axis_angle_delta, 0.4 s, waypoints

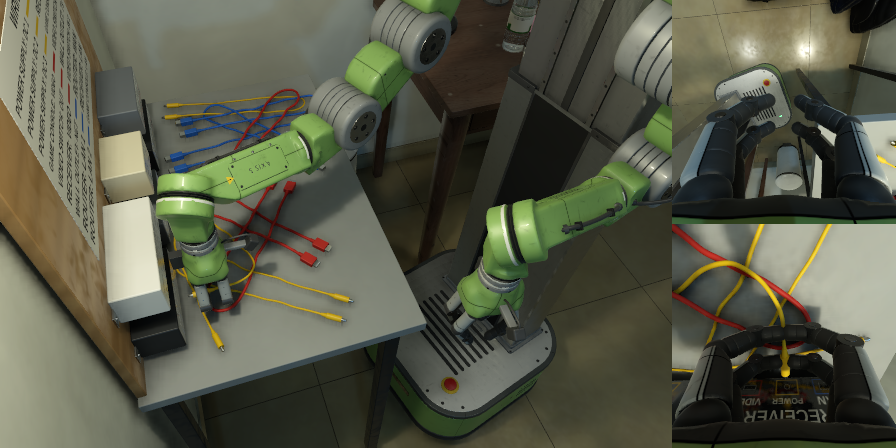R 610 -112 21, 0 0 -100, 27 96 0, 0, tips 18 -4 128, 18 5 128, -18 10 128, -18 -9 128. L 278 198 51, 0 -1 -100, 94 -35 0, 20, tips 18 18 147, 18 -18 147, -18 -18 147, -18 18 147. Base. Camera 702 426 841, -34 -53 -78, -84 54 0

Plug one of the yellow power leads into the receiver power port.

right position: 0.5 -0.1 0.0; rotation: -0.20 -0.64 0.75 0.1; thumb: 0.0 2.2 -1.9; index: 0.0 -3.2 -3.1; middle: 0.0 -3.3 -2.8; ring: 0.0 3.3 -2.9
left position: 0.0 0.0 0.0; gripper: 2.0; thumb: 0.0 -0.1 0.0; index: 0.0 -0.1 0.1; middle: 0.0 0.0 0.0; ring: 0.0 0.1 0.0
base: 0.0 0.0 0.0
